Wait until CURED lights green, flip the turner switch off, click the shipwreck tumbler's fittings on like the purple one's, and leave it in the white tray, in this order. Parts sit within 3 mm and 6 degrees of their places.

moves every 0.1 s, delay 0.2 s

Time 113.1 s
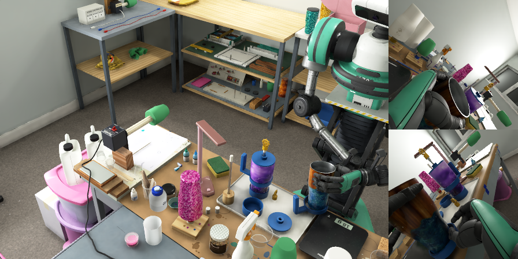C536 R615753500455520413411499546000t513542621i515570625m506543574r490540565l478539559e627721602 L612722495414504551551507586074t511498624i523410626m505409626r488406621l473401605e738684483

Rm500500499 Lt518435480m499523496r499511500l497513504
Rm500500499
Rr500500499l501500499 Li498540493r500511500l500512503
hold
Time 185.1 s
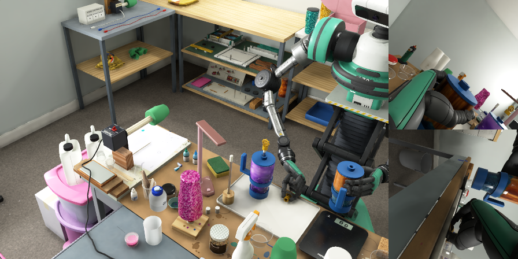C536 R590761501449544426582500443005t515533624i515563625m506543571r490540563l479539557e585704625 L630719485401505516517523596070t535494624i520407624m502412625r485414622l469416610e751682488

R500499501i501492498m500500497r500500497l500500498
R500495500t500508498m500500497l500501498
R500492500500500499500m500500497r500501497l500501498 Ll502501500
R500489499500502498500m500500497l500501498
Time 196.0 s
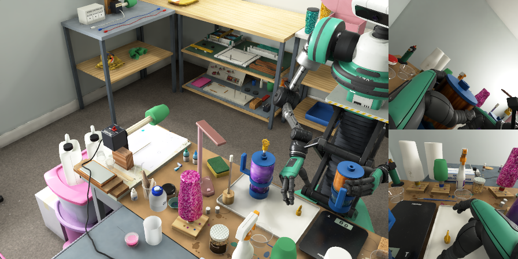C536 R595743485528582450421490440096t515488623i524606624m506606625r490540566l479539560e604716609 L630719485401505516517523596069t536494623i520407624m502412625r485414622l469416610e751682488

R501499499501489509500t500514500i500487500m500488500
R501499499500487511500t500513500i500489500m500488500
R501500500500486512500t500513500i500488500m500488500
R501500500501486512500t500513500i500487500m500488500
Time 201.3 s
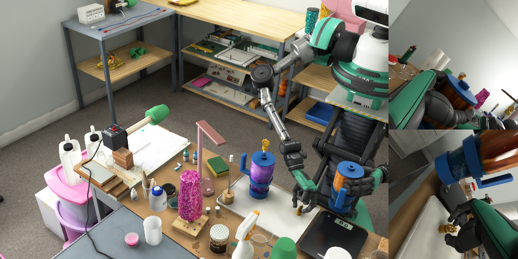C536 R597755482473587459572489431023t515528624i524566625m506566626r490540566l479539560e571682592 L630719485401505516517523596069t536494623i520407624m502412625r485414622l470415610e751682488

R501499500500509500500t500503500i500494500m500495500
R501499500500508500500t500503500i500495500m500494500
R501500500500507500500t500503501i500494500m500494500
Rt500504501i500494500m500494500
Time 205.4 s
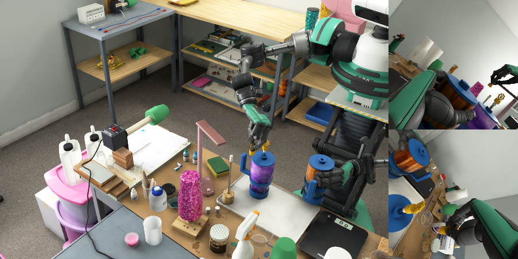C536 R547692494475587458573489433000t515539624i524552626m506552625r490543556l478542551e561663609 L609722497401505516517523596069t537494623i521408624m503412625r486415622l470415609e733695489

R476502506 L498508501l501504501
R483504504 L500507500l498501500
R489503503 L501504501
R494501502 L501502500
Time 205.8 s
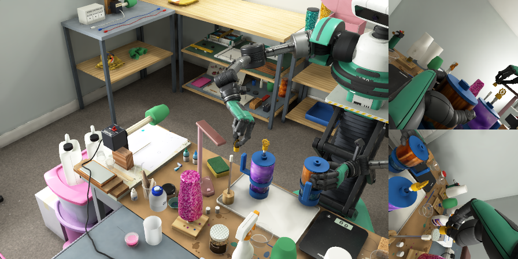C536 R535692498475587457575489434000t515539624i524552625m506552625r490543556l478542551e561663607 L606725498401505516517523596069t537494623i521408624m503412625r486415622l472416610e730698491

L501502500l499498500
hold
Ll502499500
R500500500 L500502500l503503500
hold
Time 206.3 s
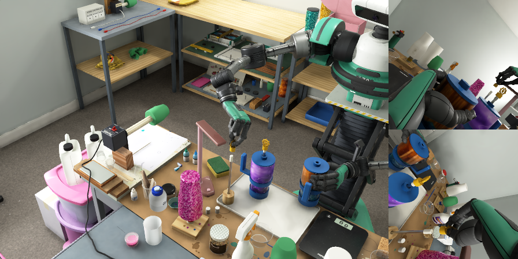C536 R533693498475587457575489434000t515539624i524552625m506552625r490543556l478542551e562663606 L607726498401504516517524596069t537494623i521408624m503412625r486415622l470414609e730698491

hold
R500503501501500499500e500497500 Ll497498500
R499507501502500499500
R499510502502500500500
R500513502503500500500 Lt491440481l502501500
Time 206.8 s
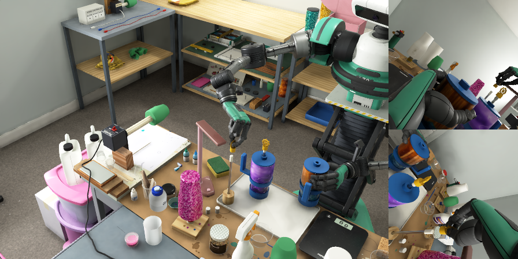C536 R533693498475587458574490434000t515539624i524552625m506552625r490543556l478542551e562663606 L606726498401505516517524596069t538494623i521408624m503412625r486415622l471415609e729698491

R499512502
R499511501
R500510500501500500500
R500509500
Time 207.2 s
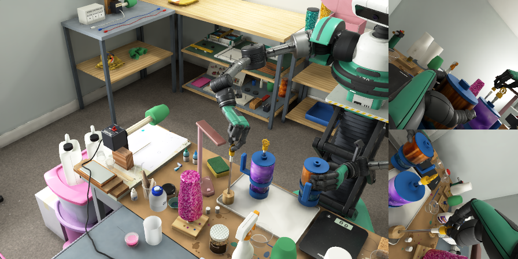C536 R533699499475589461574492434000t515539624i524552625m506552625r490543556l478542551e562664605 L606726498401505516517524596069t538494623i521408624m503412625r486415622l472415609e729698491

R500508500
R500508500
R500508500 Lt490440481
R500510500
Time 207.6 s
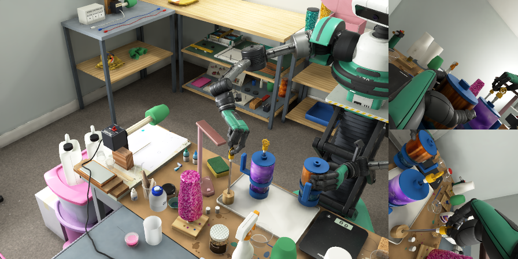C536 R533702499475589462574492434000t515539624i524552625m506552625r490543556l478542551e562665605 L606726498401505516517524596069t538494623i521408624m503412625r486415622l472415609e729698491

R500511500
R499512500 Lr501509499l497500500
R499512500
Ll501500500
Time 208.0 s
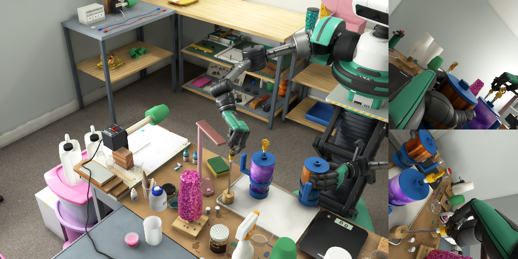C536 R533703499475588461574492434000t514539624i524552625m506552625r490543556l478542551e562665605 L607726498401504516517524596069t537494623i521408624m503412625r486415622l472415609e729698492

hold
hold
hold
R499513500
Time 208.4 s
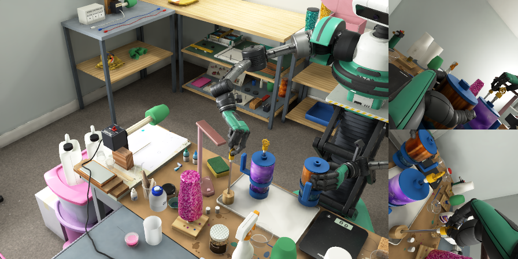C536 R533703499475588460574492434000t514540624i523552625m506552625r490543556l478542551e562666605 L607726498401504516517524596069t537494623i521408624m503412625r486415622l473415609e729698492

R499514501
R499514501t508541475
hold
R498514500
hold
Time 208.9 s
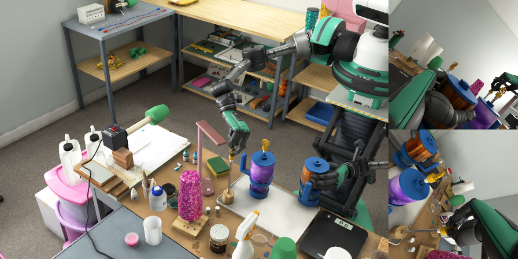C536 R533703499475588460574491434000t514540624i523552625m506552625r490543556l478542551e562666605 L607726498401504516517524596069t537494623i521408624m503412625r486415622l473415609e729698492

hold
R498512500
R498508500
R498502500
R499495500 Lt490440481l500501500
R499486500
R499476500
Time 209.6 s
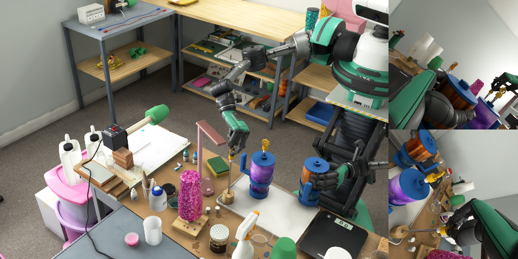C536 R533703499475589461574492434000t514540624i523552625m506552625r490543556l478542551e562666605 L607726498401504516517524596069t537494623i521408624m503412625r486415622l473415609e729698492

R501470500e497486500 Ll497499500
R503469499e497485500
R509471497 Ll500499500
R516473495
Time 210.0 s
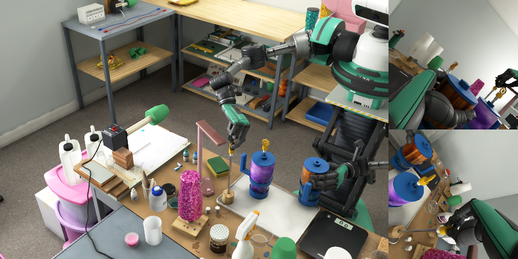C536 R533694499475589461575492434000t515540624i524552626m506552625r490543556l478542551e562662605 L607726498401505516517524596069t537494623i521408624m503412625r486415622l472415609e730698491

R528475492
R538478489 Ll501502501
R545480487
R548481486e500492497
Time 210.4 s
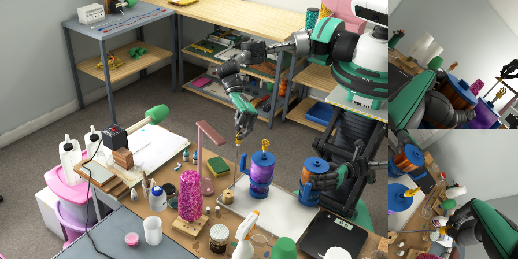C536 R540683497475589462574492434000t515540624i524552626m506552625r490543556l478542551e561658605 L606726498401505516517523596069t537494623i521408624m503412625r486415622l472414609e730698491

R548480489e500490497 Ll497501500
R548477493
R547474499t506541475
R546472504
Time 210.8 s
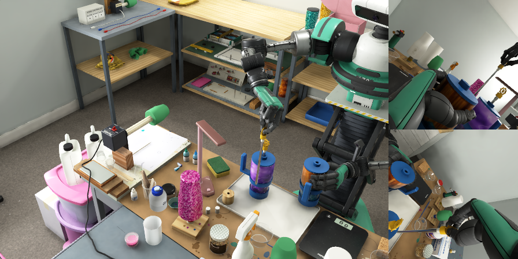C536 R562673492475589461574492434000t515540624i524552626m506552625r490543556l478542551e561654603 L606726498401505516517523596069t537494623i521408624m503412625r486415622l471416610e730698491

R544469507499500500500 Lt489440481l503501500
R543468509
R543469509 Lr502509499l500501500
R542471509e502482493
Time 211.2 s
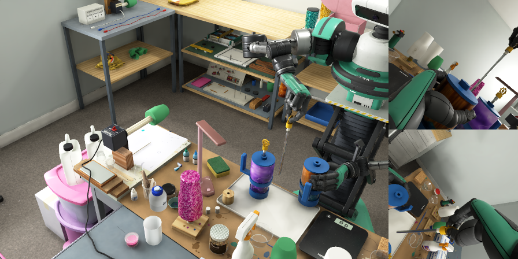C536 R581661494475588461574492434000t515540624i524552626m506552625r490543556l478542551e561649603 L607726498401504516517524596069t537494623i521408624m503412625r486415622l471416610e730698491

R540476507e503482491 Ll497501500
R538483506 Ll498499500
R533491504
R527497502 Lr501509499l504498500
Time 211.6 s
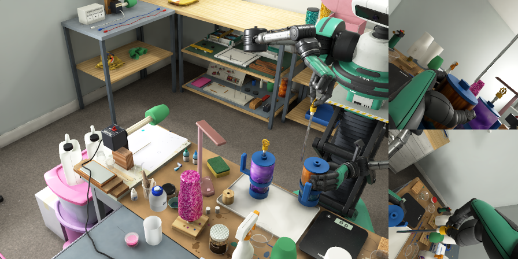C536 R597650497475588460574491434000t515540624i524552626m506552625r490543556l478542551e561643601 L607726498401504516517523596069t537494623i521408624m503412625r487415622l470416610e730698491

R520501500 Ll504501500
R513502499
R507501499
R502500500 Ll497502500
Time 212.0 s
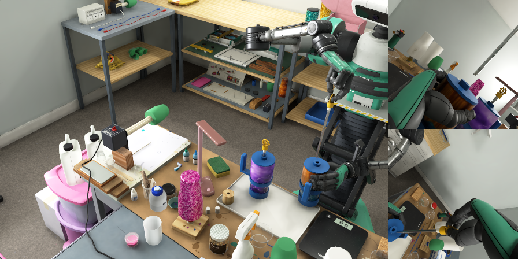C536 R609648498475589461574491434000t515540624i524552626m506552625r490543556l478542551e563641597 L607726498401504516517523596069t537494623i521408624m503412625r487414622l472414610e729698491

hold
Ll497500500
Ll500497500
Rt505541476
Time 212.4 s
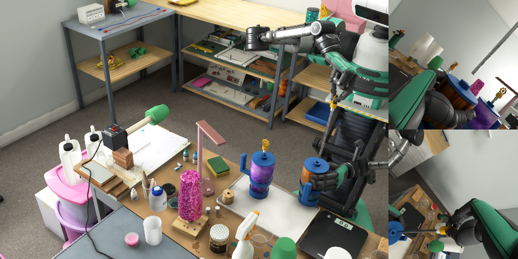C536 R611648498475589461575491434000t515540624i524552626m506552625r490543556l478542551e563641596 L607726498401504516517523596069t537494623i521408624m503412625r487414622l470416609e729698491

R499500499 Ll503500500
R499500499500500501500 Ll503504501
hold
hold
R499503500500500499500 Ll497500500
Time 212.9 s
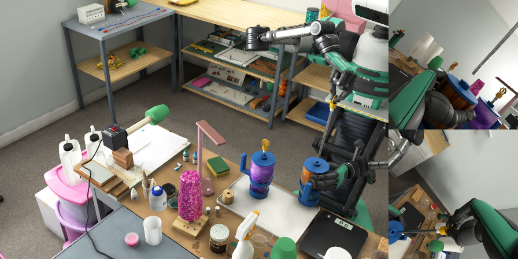C536 R610648498475588460575492434000t514540624i524552626m506552625r490543556l478542551e563641596 L607726498401504516517523596069t537494623i521408624m503412625r487414622l472415610e729698491

R498505500
R497508501501500499500
R497510501501500499500 Lt488440481l502501500
R498511500
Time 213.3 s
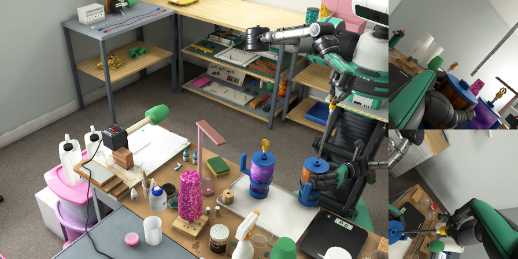C536 R610650498476589460575491434000t514540624i524552626m506552625r490543556l478542551e563641596 L607726498401505516517523596069t537494623i521408624m503412625r487414622l470416610e729698491

R499510500500500499500
R500509500 Ll498501500
R500508500
R500506499
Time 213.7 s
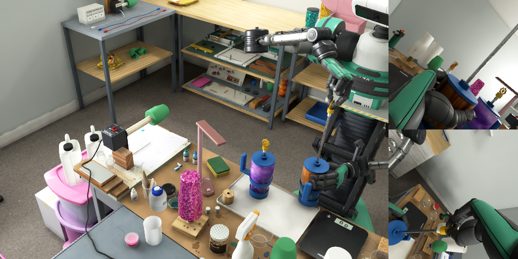C536 R609654498477589461574490434000t514540624i524552626m506552625r490543556l478542551e562644598 L607726498401504516517523596069t537494623i521408624m503412625r487414622l472416610e729698491

R500505499
R500503500
hold
hold
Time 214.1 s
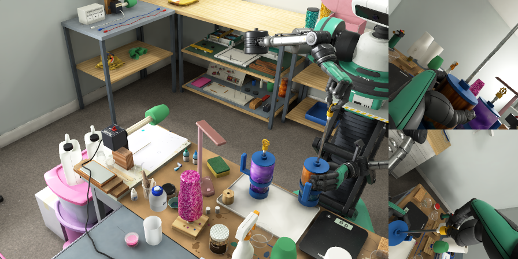C536 R610657498477589461574490434000t514540624i524552626m506552625r490543556l478542551e562645598 L607726498401504516517523596069t537494623i521408624m503412625r487414622l469416610e729698491

hold
R500506499
R500514499
R499524500e498507507
R499529500
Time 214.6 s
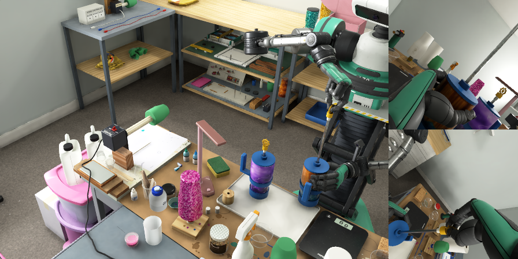C536 R610658498477589461574491434000t514540624i524552626m506552625r490543556l478542551e562645598 L607726498401504516517523596069t536494623i521408624m503412625r487414622l469416610e729698491

R499535500
R501538500
R500539500
R500539500
